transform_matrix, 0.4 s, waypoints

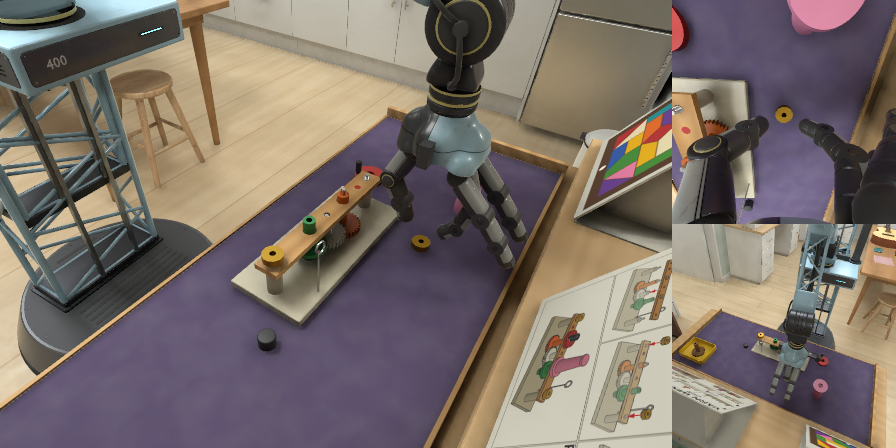R 822 35 871, 1 0 -100, 100 -8 1, 39, tips 0 -32 176, 30 124 157, 0 30 178, -30 124 157. Camera 934 -464 1277, -35 67 -65, 87 49 4
matrix: 0.079 0.997 0.008 0.822 0.997 -0.079 0.002 0.035 0.002 0.007 -1.000 0.871; gripper: 0.039; thumb: 0.000 -0.032 0.176; index: 0.030 0.124 0.157; middle: 0.000 0.030 0.178; ring: -0.030 0.124 0.157

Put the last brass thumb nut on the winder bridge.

matrix: 0.079 0.997 0.007 0.822 0.997 -0.079 0.002 0.035 0.002 0.007 -1.000 0.834; gripper: 0.038; index: 0.030 0.125 0.157; middle: 0.000 0.030 0.179; ring: -0.030 0.125 0.157
